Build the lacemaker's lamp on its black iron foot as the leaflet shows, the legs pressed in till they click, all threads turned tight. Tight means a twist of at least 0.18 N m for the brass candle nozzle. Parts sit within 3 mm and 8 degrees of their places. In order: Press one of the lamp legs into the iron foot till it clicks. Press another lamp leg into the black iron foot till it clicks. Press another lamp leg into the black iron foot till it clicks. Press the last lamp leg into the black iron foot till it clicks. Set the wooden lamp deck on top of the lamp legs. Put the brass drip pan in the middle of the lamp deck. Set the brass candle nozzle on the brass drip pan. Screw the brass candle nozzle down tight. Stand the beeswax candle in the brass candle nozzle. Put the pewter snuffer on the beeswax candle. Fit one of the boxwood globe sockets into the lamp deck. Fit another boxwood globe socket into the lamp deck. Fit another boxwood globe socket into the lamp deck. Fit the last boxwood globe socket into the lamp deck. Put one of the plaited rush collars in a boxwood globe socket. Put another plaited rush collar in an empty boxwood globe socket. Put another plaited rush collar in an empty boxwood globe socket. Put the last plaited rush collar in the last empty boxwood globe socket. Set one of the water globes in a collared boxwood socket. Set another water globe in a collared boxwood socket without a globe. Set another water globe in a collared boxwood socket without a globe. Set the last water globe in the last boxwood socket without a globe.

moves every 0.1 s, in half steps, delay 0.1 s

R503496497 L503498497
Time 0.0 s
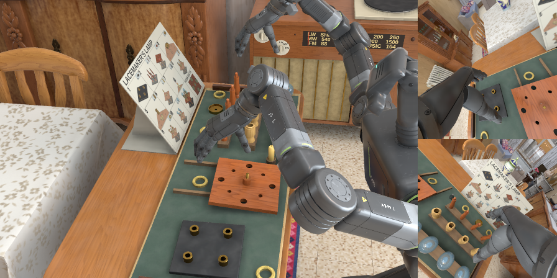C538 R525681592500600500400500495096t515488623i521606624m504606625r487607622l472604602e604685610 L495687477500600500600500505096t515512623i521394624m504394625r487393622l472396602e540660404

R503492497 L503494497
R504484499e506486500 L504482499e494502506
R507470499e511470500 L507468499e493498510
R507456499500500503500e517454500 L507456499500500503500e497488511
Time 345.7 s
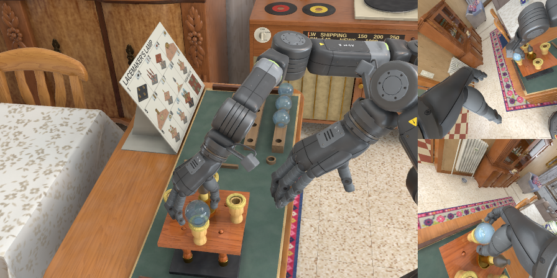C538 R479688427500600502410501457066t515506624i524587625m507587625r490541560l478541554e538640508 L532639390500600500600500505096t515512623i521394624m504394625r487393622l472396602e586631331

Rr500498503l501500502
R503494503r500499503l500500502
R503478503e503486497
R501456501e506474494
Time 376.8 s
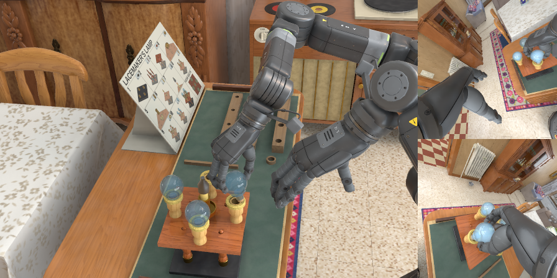C538 R500681443498600501416498446046t516515624i524577625m506575626r490543556l478542551e542632533 L532639390500600500600500505096t515512623i521394624m504394625r487393622l472396602e586631331

R503504503
R503506503
R501508501
R501508501
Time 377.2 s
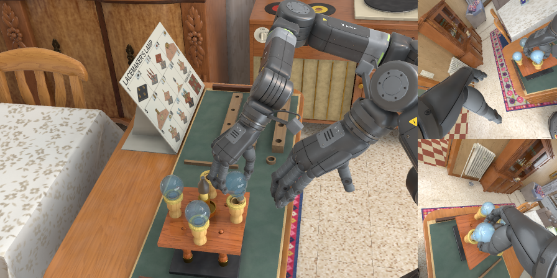C538 R501682443497600501416498446045t515515624i524577625m506575626r490543556l478542551e542632533 L532639390500600500600500505096t515512623i521394624m504394625r487393622l472396602e586631331

hold
hold
hold
hold
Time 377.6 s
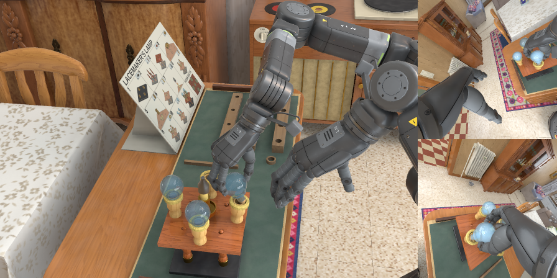C538 R500683442498600501416499446045t515516624i524576625m506575626r490543556l478542551e542632533 L532639390500600500600500505096t515512623i521394624m504394625r487393622l472396602e586631331

R503510503
R503520503
R504528504
R504528504
R504520504t501509499m501494499
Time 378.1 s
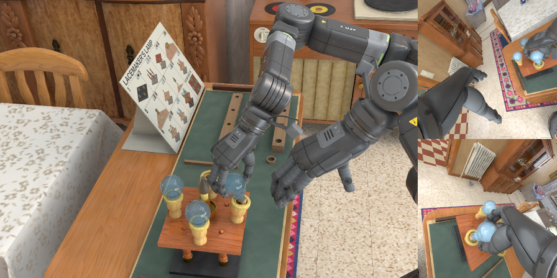C538 R500686443497600501416498446044t515517624i524576625m505576626r490543556l478542551e542634533 L532639390500600500600500505096t515512623i521394624m504394625r487393622l472396602e586631331

hold
Rt500510498i500496500m501490498
hold
hold
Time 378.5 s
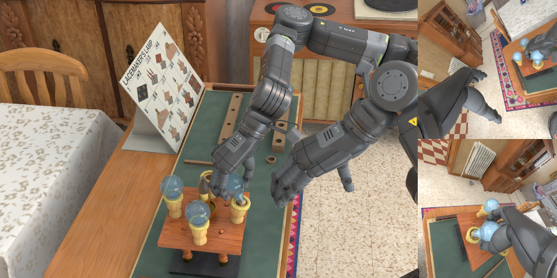C538 R500688443498600501416498446039t515519624i524572625m507575626r490543556l478542551e542635533 L532639390500600500600500505096t515512623i521394624m504394625r487393622l472396602e586631331

R503490500
R503482500
R501482501
hold
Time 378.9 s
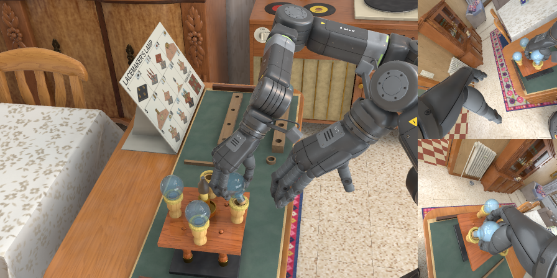C538 R501686442498600501416499446039t515519624i524572625m507574626r490543556l478542551e542634533 L532639390500600500600500505096t515512623i521394624m504394625r487393622l472396602e586631331

Rt501511499i499497500
R503496503
R503496503
R503492503501500501500
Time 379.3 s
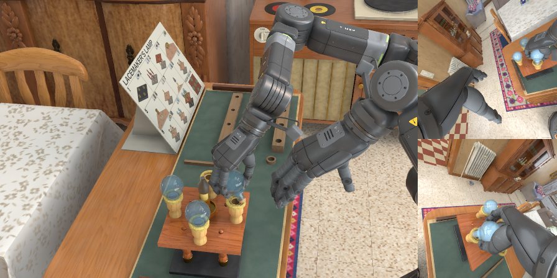C538 R501686443498600501416499446039t516519624i523572625m507574626r490543556l478542551e542634533 L532639390500600500600500505096t515512623i521394624m504394625r487393622l472396602e586631331

R501486501503500503500
R503482500506496508500
R506486500510492518500
R507492499515490527500
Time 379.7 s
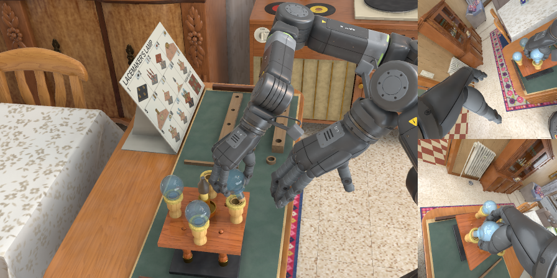C538 R500684443494600504417497445039t516519624i523572625m507574626r490543556l478542551e542632532 L532639390500600500600500505096t515512623i521394624m504394625r487393622l472396602e586631331

R507496499518490530500
R507496499520490531500e503474480
R507496499520490531500
R508496500518490530500
